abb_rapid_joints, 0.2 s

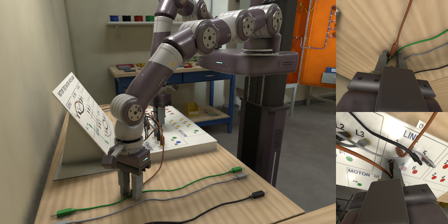R joints -34 67 -2 100 0 16 3, 401 40 886, -1 0 -100, 51 -86 0, 12. L joints 20 97 -9 43 0 46 -159, 581 377 834, 4 1 -100, -66 75 -2, 30. Torso joints 836. Base. Camera 635 876 1210, -29 -90 -31, -95 32 -3
T_ROB_R: MoveAbsJ [-33.7,66.6,-2.4,99.9,0.3,16.3,2.6], vmax, fine, tool0;
T_ROB_R: g_MoveTo 11.7;
T_ROB_L: MoveAbsJ [19.9,96.8,-8.7,43.3,0.4,45.9,-159.0], vmax, fine, tool0;
T_ROB_L: g_MoveTo 29.9;
Set_torso [836.2];
Set_base [0.0,0.0,0.0];

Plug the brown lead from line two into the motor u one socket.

T_ROB_R: MoveAbsJ [-33.6,67.9,-2.2,99.0,0.9,15.5,2.0], vmax, fine, tool0;
T_ROB_R: g_MoveTo 0.0;
T_ROB_L: MoveAbsJ [20.0,97.7,-9.0,42.2,0.3,46.4,-158.9], vmax, fine, tool0;
Set_torso [835.2];
Set_base [0.1,-0.1,0.0];
